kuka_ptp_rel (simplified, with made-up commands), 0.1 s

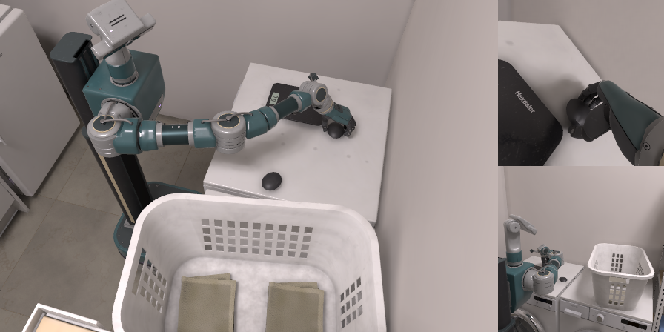R joints 89 -14 -98 40 -111 56 -136, 687 230 16, 2 -3 -100, 95 33 1, 57, tips 16 11 124, 21 83 126, 4 83 125, -12 78 122, -28 79 109. Torso joints 597. Camera 652 -788 1194, -15 55 -82, 96 27 0

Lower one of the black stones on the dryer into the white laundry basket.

PTP_REL {A1 -1.33, A2 0.22, A3 1.29, A4 0.33, A5 -2.24, A6 0.15, A7 0.28}
GRIP(41.8)
SET_torso({t1 12.8})
